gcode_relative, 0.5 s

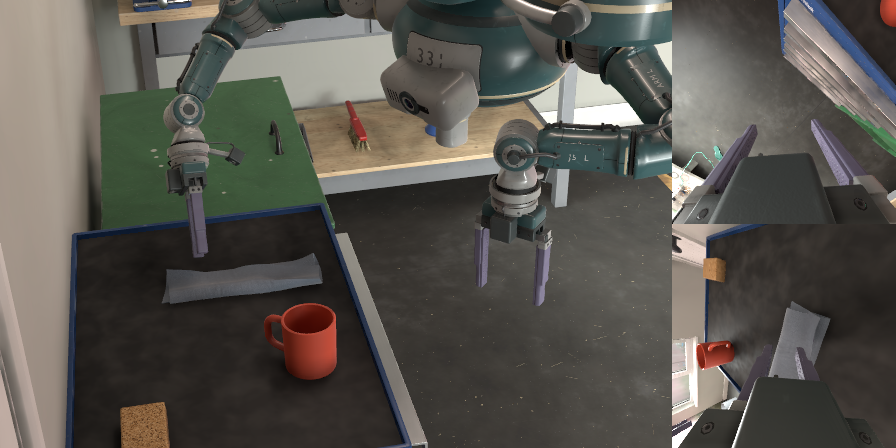R 344 -333 65, 46 44 -77, -44 -64 -63, 34. L 255 186 120, 0 0 -100, 0 -100 0, 80. Camera 1491 764 1036, -70 -50 -51, -56 83 -3

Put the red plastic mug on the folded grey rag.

T1 G91 G1 X15.0 Y65.6 Z46.4 A-12.1 B13.2 C-4.8 S33.5
